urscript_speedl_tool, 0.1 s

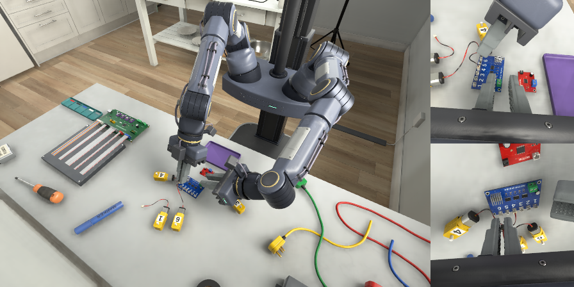R -104 569 372, -22 88 -41, 77 -10 -63, 5. L -26 564 360, -72 53 45, 53 0 85, 18. Camera 610, 0 74 67, 100 1 0

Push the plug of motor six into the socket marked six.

speedl(in_tool([0.017, -0.001, 0.022, 0.08, 0.01, -0.23]), a=5) # right
rq_move(250) # right
speedl(in_tool([-0.007, -0.006, 0.033, 0.00, 0.00, 0.00]), a=5) # left
rq_move(214) # left
